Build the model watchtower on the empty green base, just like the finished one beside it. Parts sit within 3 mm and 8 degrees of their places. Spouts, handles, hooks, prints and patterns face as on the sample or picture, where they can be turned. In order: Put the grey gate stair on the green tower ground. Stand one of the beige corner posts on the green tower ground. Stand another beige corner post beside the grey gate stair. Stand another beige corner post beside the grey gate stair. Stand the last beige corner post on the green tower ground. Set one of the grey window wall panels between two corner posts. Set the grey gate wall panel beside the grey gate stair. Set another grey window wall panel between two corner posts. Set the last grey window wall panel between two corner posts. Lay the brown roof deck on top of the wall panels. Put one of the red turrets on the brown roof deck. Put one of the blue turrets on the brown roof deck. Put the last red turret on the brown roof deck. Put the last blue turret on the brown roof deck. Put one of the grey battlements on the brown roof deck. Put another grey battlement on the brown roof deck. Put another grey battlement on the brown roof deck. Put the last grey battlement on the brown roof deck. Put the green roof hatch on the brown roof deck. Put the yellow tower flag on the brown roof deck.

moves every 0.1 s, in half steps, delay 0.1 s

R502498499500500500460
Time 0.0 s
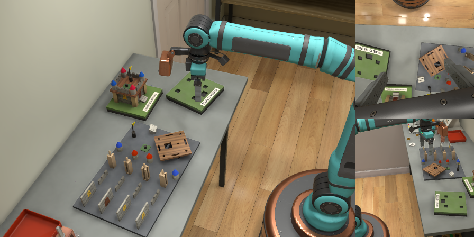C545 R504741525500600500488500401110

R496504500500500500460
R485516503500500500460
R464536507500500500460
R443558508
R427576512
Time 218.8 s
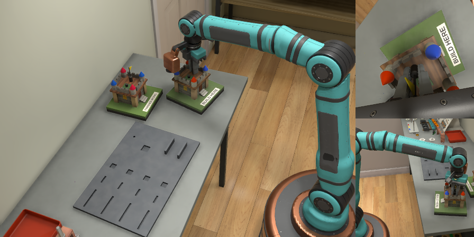C545 R500779595501600500561499421014

hold
hold
R502502499
R502498499500500500511
hold
hold
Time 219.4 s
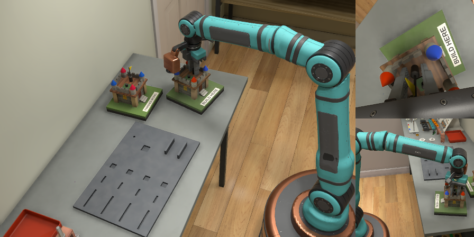C545 R500780595501600500561499421025

R502494496
R502492496
R501484497
R501468497
R502444499
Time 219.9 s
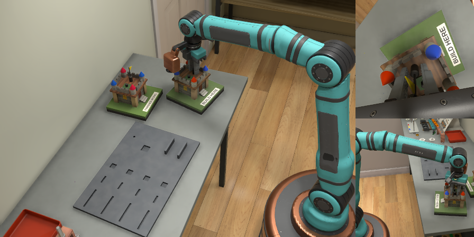C545 R500778595501600500561499421025

R502420499
R503396498
R506382494500500500540
R518378484500500500540
R534386471500500500540
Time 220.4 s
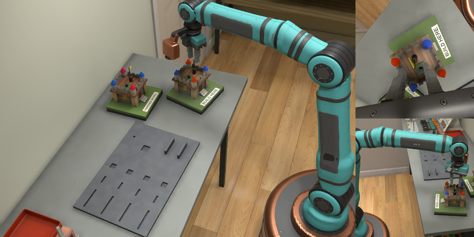C545 R501758594501600500561499421054

R554412455499500498528
R567438445
R563466447
R549482459
R529494474
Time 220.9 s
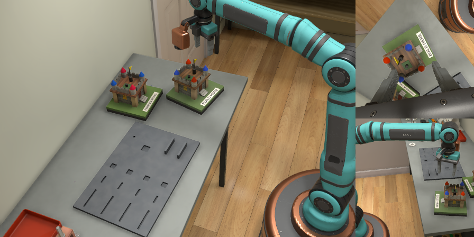C545 R512745585501600500561499421082

hold
hold
hold
hold
hold
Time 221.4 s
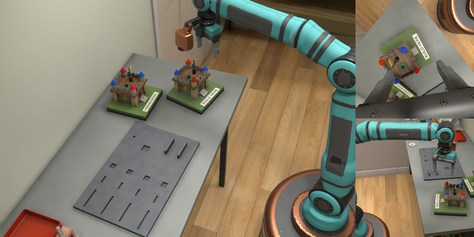C545 R514745584502600499561498421082

hold
hold
hold
hold
hold
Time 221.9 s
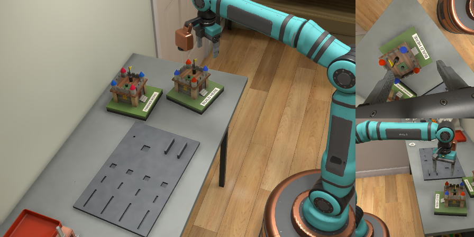C545 R514745584502600499561498421082

done
